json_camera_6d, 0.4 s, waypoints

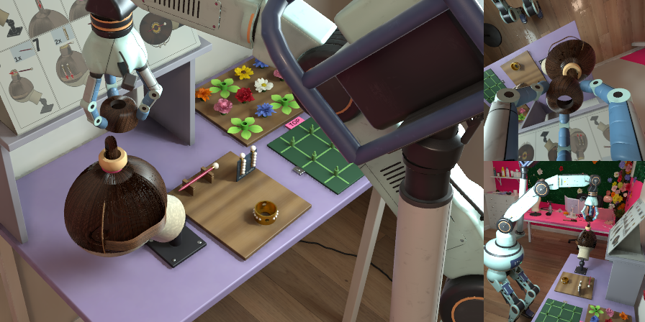R -193 -82 1191, -5 74 67, -99 -14 9, 54, tips 0 -35 146, 31 18 147, -30 17 147. Base. Camera 1158, 5 -73 -68
{"arm": {"position": [-0.193, -0.082, 1.191], "rotation": [-0.162, 0.658, -0.735, -0.986, -0.143, 0.090], "gripper": 0.054, "thumb": [0.000, -0.035, 0.146], "index": [0.031, 0.018, 0.147], "middle": [-0.030, 0.017, 0.147]}, "base": [0.000, 0.000, 0.000]}

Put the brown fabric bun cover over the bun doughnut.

{"arm": {"position": [-0.209, -0.070, 1.180], "rotation": [-0.161, 0.655, -0.738, -0.986, -0.144, 0.087], "gripper": 0.040, "thumb": [0.000, -0.029, 0.145], "index": [0.024, 0.014, 0.145], "middle": [-0.023, 0.013, 0.144]}, "base": [0.000, 0.000, 0.000]}
